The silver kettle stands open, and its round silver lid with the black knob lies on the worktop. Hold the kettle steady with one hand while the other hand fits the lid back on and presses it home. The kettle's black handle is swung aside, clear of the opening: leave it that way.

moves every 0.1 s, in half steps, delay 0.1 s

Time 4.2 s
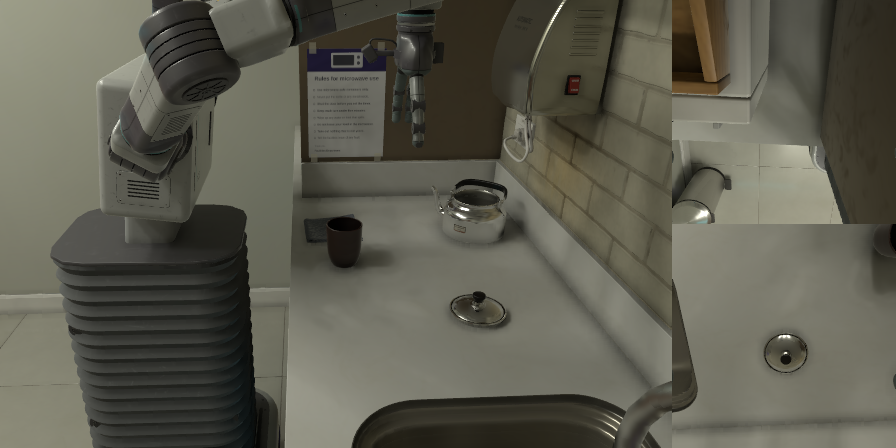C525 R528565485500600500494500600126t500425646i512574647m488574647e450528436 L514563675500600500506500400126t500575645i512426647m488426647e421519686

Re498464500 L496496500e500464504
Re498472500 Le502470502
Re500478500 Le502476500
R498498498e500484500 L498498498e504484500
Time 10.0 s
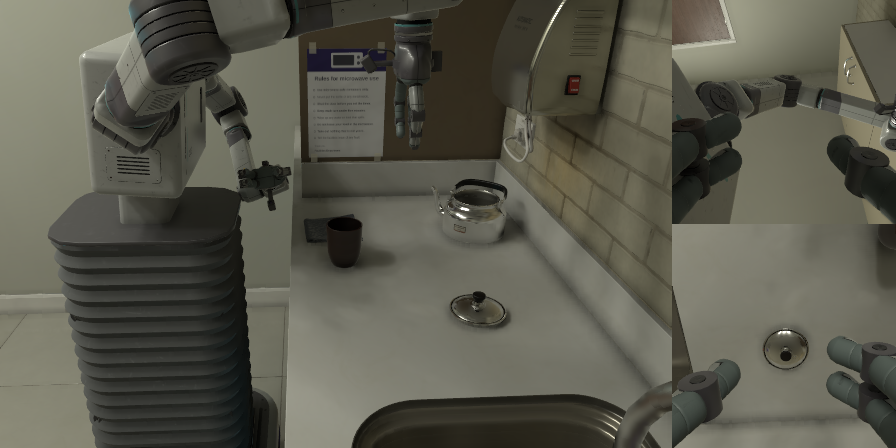C525 R530572485506600500494500600050t500466645i512533647m488533647e450527431 L463613560506460409597482514049t500534646i512467646m488467646e414611694

R506552500502500486500e500542478 L617486464508460502500
R508554500500500486500e498536482 L619494474510456504500
R508554502500500486500e496526486 L618502484512450508500
R508556502500500486500e496526486 L616510496512448514500
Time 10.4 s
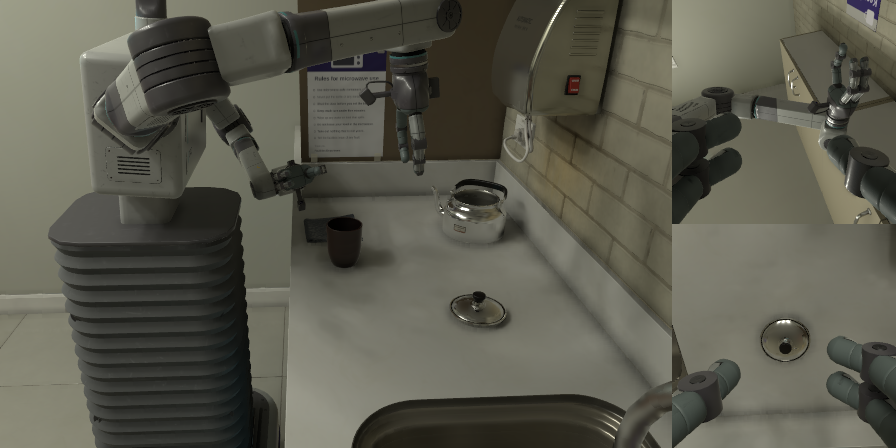C525 R532584485515599501494500600050t500466645i512533647m488533647e449534427 L488612553534465413590484541049t500534646i512467646m488467646e412625682

R508554500502500486500e496534484 L606514512514448518500
R508556500502500486500e498536486 L596516524518450522500
R508558500500500486500e496534486 L587518538521452528500
R508556502500500486500e496524490 L581514548521454532500e427554331
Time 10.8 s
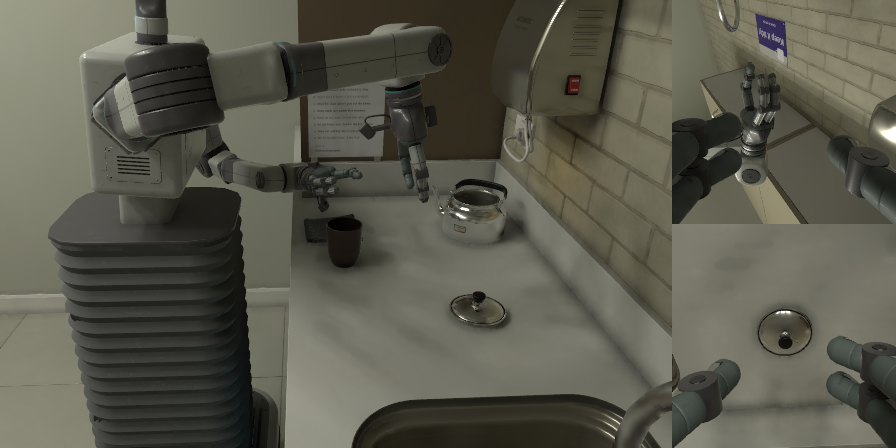C525 R534595485524597502494500600050t500466645i512533647m488533647e448541423 L507616555562479424576490565049t500534646i512467646m488467646e394644655

R508554502500500486500 L575514556521458534500e459534341
R510554502500500486500 L569512561523462536500e493522360
R510556502500500486500 L563508565523466540500
R508556502500500486500 L559508567523470542500
